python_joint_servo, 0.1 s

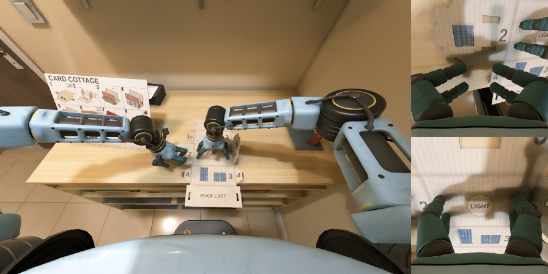R joints 89 20 -110 97 -93 70 -12, 426 -32 13, 0 0 -100, -2 -100 0, 112, tips 19 -66 131, 19 66 131, -19 66 131, -19 -66 131. L joints 102 50 -125 123 -91 50 -23, 374 126 31, 0 -26 -97, -2 -97 26, 36, tips 19 26 110, 19 -26 111, -19 -26 110, -19 26 110. Torso joints 664. Base. Head 0 54. Camera 123 1 555, 59 0 -81, 0 -100 0
right.servo_j([1.557, 0.350, -1.920, 1.687, -1.626, 1.219, -0.204])
right.gripper.move(0.112)
right.move_thumb(0.019, -0.066, 0.131)
right.move_index(0.019, 0.066, 0.131)
right.move_middle(-0.019, 0.066, 0.131)
right.move_ring(-0.019, -0.066, 0.131)
left.servo_j([1.788, 0.880, -2.182, 2.144, -1.591, 0.880, -0.398])
left.gripper.move(0.036)
left.move_thumb(0.019, 0.026, 0.110)
left.move_index(0.019, -0.026, 0.111)
left.move_middle(-0.019, -0.026, 0.110)
left.move_ring(-0.019, 0.026, 0.110)
torso.move(0.664)
base.move(0.000, 0.000, 0.000)
head.move(-0.001, 0.941)

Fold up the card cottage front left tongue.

right.servo_j([1.537, 0.341, -1.935, 1.668, -1.639, 1.204, -0.207])
right.gripper.move(0.100)
right.move_thumb(0.019, -0.061, 0.133)
right.move_index(0.019, 0.058, 0.134)
right.move_middle(-0.019, 0.053, 0.136)
right.move_ring(-0.019, -0.057, 0.134)
left.servo_j([1.768, 0.801, -2.181, 2.282, -1.740, 0.866, -0.127])
left.gripper.move(0.035)
left.move_thumb(0.019, 0.025, 0.110)
left.move_ring(-0.019, 0.026, 0.111)
